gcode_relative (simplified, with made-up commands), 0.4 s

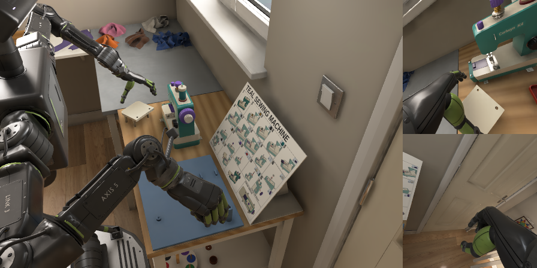R 410 -435 291, 14 -10 -98, 81 -56 17, 23, tips 15 20 124, 15 73 125, 7 44 74, -10 40 66, -22 39 59. L 354 358 115, -6 -14 -99, -96 -27 10, 96, tips 15 27 114, 21 -121 114, 4 -121 116, -13 -122 112, -28 -117 92. Base. Camera 259 -878 930, 22 73 -64, 95 -30 -1

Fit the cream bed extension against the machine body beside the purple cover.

T1 G91 G1 X0.0 Y0.0 Z0.0 A0.0 B0.0 C0.0 S23.4
T2 G91 G1 X-8.7 Y-0.6 Z-8.7 A6.1 B-2.2 C13.5 S95.8
